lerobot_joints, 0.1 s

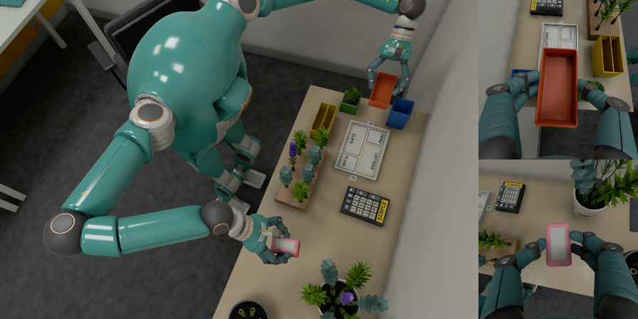R joints 101 109 -89 132 -104 42 -52, 474 -323 975, 57 19 -80, 31 -95 -1, 33, tips 0 -25 145, 12 25 146, -12 25 146. L joints 59 69 -26 87 -71 82 -150, 533 265 946, 7 -63 -78, -99 -10 -1, 53, tips 0 36 145, 12 -35 147, -12 -35 146. Torso joints 442. Base. Camera 565 -467 1854, -32 31 -89, 86 48 -14
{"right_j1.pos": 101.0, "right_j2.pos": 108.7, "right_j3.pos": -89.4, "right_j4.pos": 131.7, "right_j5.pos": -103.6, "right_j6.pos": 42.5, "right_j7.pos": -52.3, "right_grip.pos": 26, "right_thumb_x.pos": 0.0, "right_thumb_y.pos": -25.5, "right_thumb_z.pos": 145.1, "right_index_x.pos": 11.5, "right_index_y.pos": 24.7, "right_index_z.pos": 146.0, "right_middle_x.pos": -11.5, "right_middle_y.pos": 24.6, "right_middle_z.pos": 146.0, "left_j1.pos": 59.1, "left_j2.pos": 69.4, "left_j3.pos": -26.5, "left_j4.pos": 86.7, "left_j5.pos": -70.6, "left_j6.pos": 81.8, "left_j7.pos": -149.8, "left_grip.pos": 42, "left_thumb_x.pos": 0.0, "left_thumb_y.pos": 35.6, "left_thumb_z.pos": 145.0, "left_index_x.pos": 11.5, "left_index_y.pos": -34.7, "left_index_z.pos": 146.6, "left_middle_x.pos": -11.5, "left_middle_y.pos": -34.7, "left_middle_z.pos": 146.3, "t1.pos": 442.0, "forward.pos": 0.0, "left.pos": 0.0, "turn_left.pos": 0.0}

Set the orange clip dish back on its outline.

{"right_j1.pos": 99.1, "right_j2.pos": 115.8, "right_j3.pos": -89.2, "right_j4.pos": 135.3, "right_j5.pos": -107.0, "right_j6.pos": 43.5, "right_j7.pos": -45.7, "right_grip.pos": 15, "right_thumb_x.pos": 0.0, "right_thumb_y.pos": -5.2, "right_thumb_z.pos": 138.0, "right_index_x.pos": 11.5, "right_index_y.pos": 7.4, "right_index_z.pos": 140.4, "right_middle_x.pos": -11.5, "right_middle_y.pos": 7.3, "right_middle_z.pos": 140.5, "left_j1.pos": 59.1, "left_j2.pos": 69.3, "left_j3.pos": -26.5, "left_j4.pos": 86.6, "left_j5.pos": -70.7, "left_j6.pos": 81.8, "left_j7.pos": -149.8, "left_grip.pos": 30, "left_thumb_x.pos": 0.0, "left_thumb_y.pos": 19.5, "left_thumb_z.pos": 141.4, "left_index_x.pos": 11.5, "left_index_y.pos": -21.1, "left_index_z.pos": 143.5, "left_middle_x.pos": -11.5, "left_middle_y.pos": -21.1, "left_middle_z.pos": 143.5, "t1.pos": 442.1, "forward.pos": 0.0, "left.pos": -0.1, "turn_left.pos": 0.0}
